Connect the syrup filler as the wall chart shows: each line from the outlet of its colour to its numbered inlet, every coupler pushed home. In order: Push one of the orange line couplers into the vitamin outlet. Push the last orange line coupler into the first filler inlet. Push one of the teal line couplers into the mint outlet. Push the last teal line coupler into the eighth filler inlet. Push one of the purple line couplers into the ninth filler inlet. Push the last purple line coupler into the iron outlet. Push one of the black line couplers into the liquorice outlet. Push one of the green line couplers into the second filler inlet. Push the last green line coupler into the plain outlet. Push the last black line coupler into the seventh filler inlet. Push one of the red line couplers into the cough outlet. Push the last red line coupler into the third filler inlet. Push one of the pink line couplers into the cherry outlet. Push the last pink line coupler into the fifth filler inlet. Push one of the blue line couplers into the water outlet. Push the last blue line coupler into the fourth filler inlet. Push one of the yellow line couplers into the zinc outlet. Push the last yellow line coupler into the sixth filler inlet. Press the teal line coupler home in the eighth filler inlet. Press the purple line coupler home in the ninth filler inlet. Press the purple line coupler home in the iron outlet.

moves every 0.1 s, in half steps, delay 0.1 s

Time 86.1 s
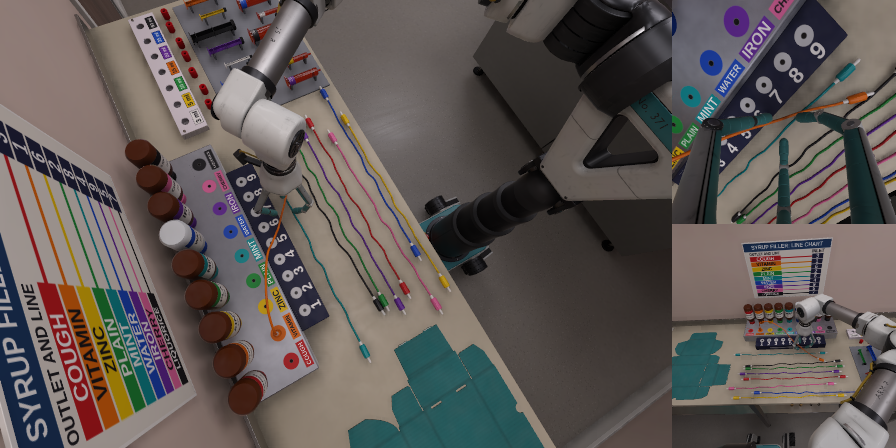C574 R480681311502600493577503564042t500473699i524514700m476514699e518592394

R496498497498498462500
R497498499496498472500
R500498500498498483500
R502496499
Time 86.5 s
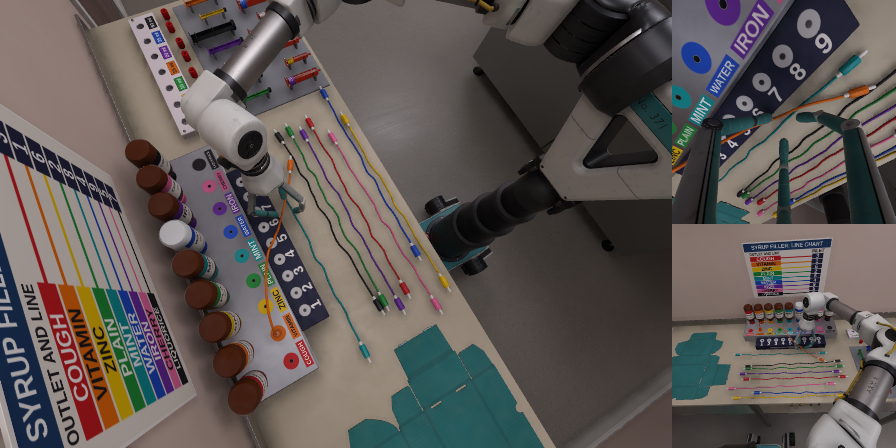C574 R481681311520598491575490565042t500473699i524514700m476514699e517595389

hold
hold
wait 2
R504492507503500501500t500505500i495497500m504498500
R505488513505502502500
